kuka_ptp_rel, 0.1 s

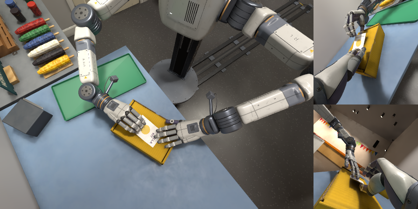R joints 75 21 -88 63 0 46 76, 618 96 918, 2 81 -59, 2 59 81, 28, tips 14 22 124, 21 65 126, 4 65 125, -12 65 122, -27 67 109. L joints 110 64 -124 105 109 -33 -21, 547 250 854, 5 -6 -100, -64 76 -8, 31, tips 56 -104 74, 27 -144 95, 4 -157 97, -18 -146 96, -40 -123 85. Torso joints 587. Base. Camera 736 211 1537, -33 -15 -93, -53 85 5

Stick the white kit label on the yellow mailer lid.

R: PTP_REL {A1 0.00, A2 0.05, A3 0.01, A4 0.08, A5 0.00, A6 -0.03, A7 -0.01}
R: GRIP(28.0)
R: SET_thumb({thumb_x 0.3, thumb_y 1.3, thumb_z 0.0})
L: PTP_REL {A1 0.99, A2 -0.38, A3 0.27, A4 0.54, A5 -0.42, A6 -0.72, A7 1.54}
L: GRIP(28.1)
L: SET_index({index_x 0.3, index_y -3.0, index_z -3.4})
L: SET_middle({middle_x 0.0, middle_y 0.4, middle_z 1.2})
